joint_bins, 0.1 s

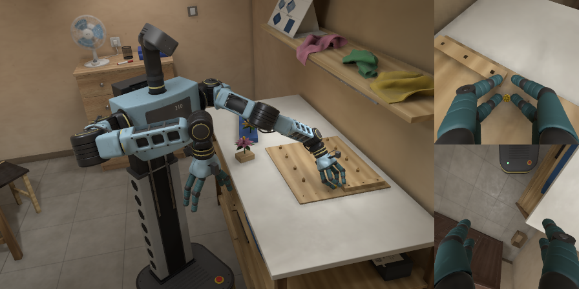R joints 111 34 -95 87 -73 97 143, 504 -139 327, 0 0 -100, 0 100 0, 112, tips 19 -66 131, 19 66 131, -19 66 131, -19 -66 131. L joints 85 1 125 85 -41 -62 -23, 523 510 36, 64 0 -77, 1 -100 0, 13, tips 19 15 131, 19 -14 131, -19 -15 131, -19 15 131. Torso joints 732. Base. Camera 1199 -626 956, -69 53 -48, 64 76 -8

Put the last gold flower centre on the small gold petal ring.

128 128 128 128 128 128 128 255 128 128 128 128 128 128 128 128 128 128 128 128 128 128 128 128 128 128 128 13 128 127 128 128 130 128 128 129 128 128 127 128 128 128 128 128
